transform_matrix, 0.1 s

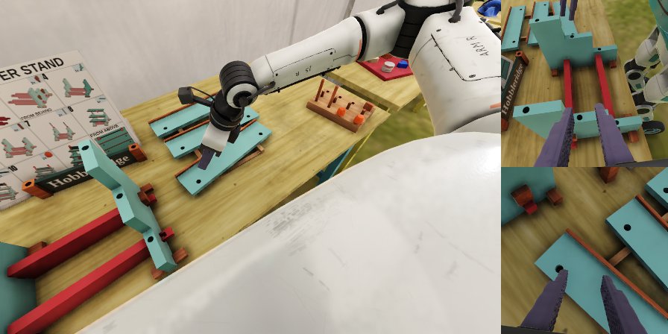R 476 -97 101, 28 32 -90, 75 -66 0, 47. L 374 451 290, 8 -68 -73, -99 -11 0, 30. Base. Head -31 55. Camera 132 -38 516, 49 -30 -82, -52 -85 0
right matrix: 0.600 0.747 0.285 0.476 0.676 -0.664 0.318 -0.097 0.427 0.002 -0.904 0.101; gripper: 0.047
left matrix: 0.080 -0.994 0.079 0.374 -0.725 -0.113 -0.680 0.451 0.684 -0.003 -0.729 0.290; gripper: 0.030
base: 0.000 0.000 0.000
head: -0.549 0.959

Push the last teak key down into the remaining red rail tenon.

right matrix: 0.706 0.628 0.329 0.474 0.571 -0.779 0.260 -0.139 0.419 0.004 -0.908 0.101
left matrix: 0.080 -0.994 0.079 0.374 -0.725 -0.113 -0.679 0.451 0.684 -0.003 -0.730 0.290
head: -0.548 0.958
